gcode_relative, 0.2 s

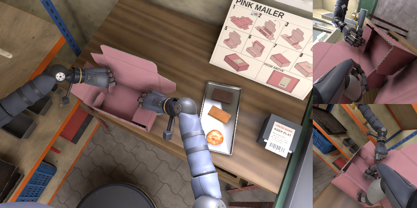R 562 -2 71, 14 21 -97, -9 98 20, 50, tips 15 15 124, 21 80 125, 4 80 126, -12 81 122, -27 83 109. L 604 211 69, 58 -5 -81, -12 98 -15, 0, tips 17 -41 105, 19 -51 106, 7 -45 62, -10 -43 56, -22 -42 51. Base. Camera 289 -228 981, 31 22 -93, 46 -89 -6

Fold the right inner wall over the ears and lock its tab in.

T1 G91 G1 X0.0 Y1.0 Z-7.1 A2.9 B-5.1 C0.8 S53.6
T1 M100 (index) 0.1 1.2 -0.4
